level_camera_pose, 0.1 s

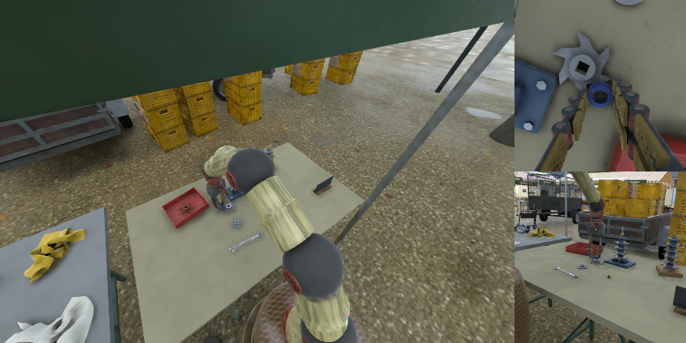R -202 821 553, 0 100 1, -50 1 -86, 32. Base. Camera 859, 0 71 70, 100 0 0
R450705388500600501450501414032 B500500500

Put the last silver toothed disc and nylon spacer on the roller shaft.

R451701388500600501443500418000
